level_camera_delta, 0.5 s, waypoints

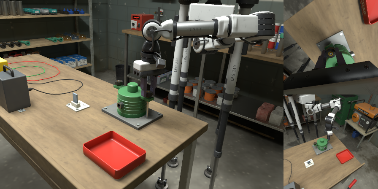R 39 332 788, 0 100 0, -83 0 -56, 29. Base. Camera 455, 2 40 92, 100 -5 0

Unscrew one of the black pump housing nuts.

R499501500500452500512 B500500500
